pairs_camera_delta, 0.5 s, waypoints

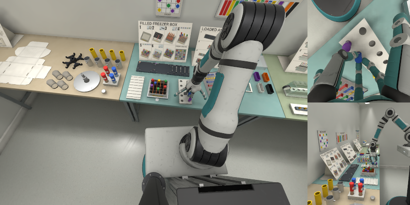R 266 -67 931, 0 45 89, 12 -89 45, 16, tips 0 -16 147, 107 -34 134, 9 13 147, -10 13 147, -107 -35 133. Base. Camera 855, 0 -45 -89

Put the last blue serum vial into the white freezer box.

position x=-10 y=-22 z=-39 rotation rx=+0.0 ry=-5.2 rz=-10.4 grip=-15 thumb thumb_x=+0 thumb_y=+5 thumb_z=-2 index index_x=-5 index_y=+1 index_z=+3 middle middle_x=-2 middle_y=-3 middle_z=-2 ring ring_x=+2 ring_y=-4 ring_z=-2 little little_x=+4 little_y=+2 little_z=+4 | base forward=+0 left=+0 turn_left=+0.0
